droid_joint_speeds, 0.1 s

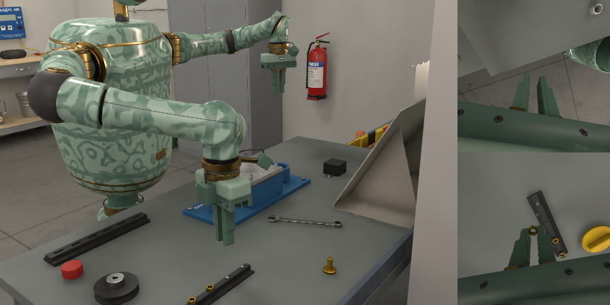R joints 98 61 -103 82 -116 93 -63, 516 -428 85, 0 -1 -100, 83 -56 1, 12. L joints 93 72 -73 114 140 -128 34, 418 361 212, 0 0 -100, -80 -59 0, 13. Torso joints 330. Base. Camera 799 -1126 491, -34 89 -31, 94 35 -4

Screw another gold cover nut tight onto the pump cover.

[0.14, -0.20, -0.06, 0.48, -0.04, 0.07, -0.84, 1.00, 0.00, 0.00, 0.00, 0.00, 0.00, 0.00, 0.00, 0.88, 0.000, 0.000, 0.000, 0.00]
